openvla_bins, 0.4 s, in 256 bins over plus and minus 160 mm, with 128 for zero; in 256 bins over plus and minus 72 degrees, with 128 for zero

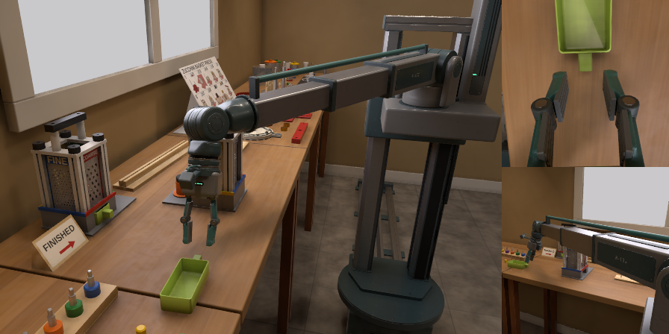R -104 141 835, -7 100 4, -99 -7 15, 36. Base. Camera 508, 2 -93 -37

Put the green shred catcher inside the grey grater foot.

128 130 128 128 128 128 94 128 128 128
